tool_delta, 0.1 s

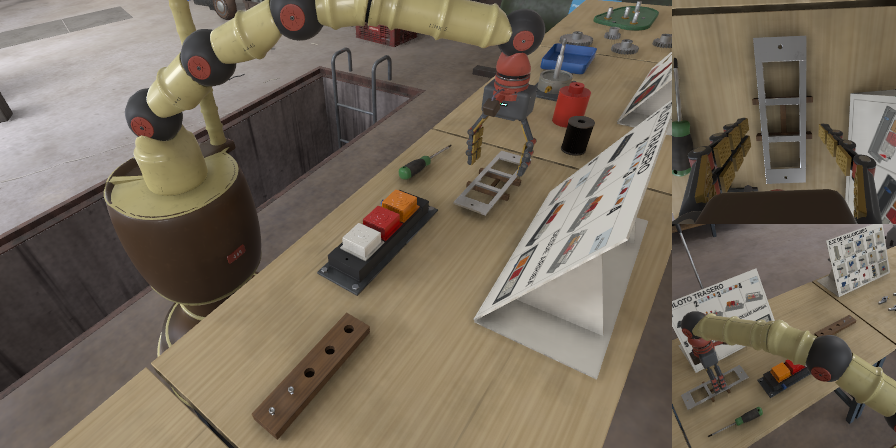R 317 561 834, 0 100 0, 78 0 -63, 96. Base. Camera 628, -5 65 76, 100 8 0

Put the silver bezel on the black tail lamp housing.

R501499507 B500500500
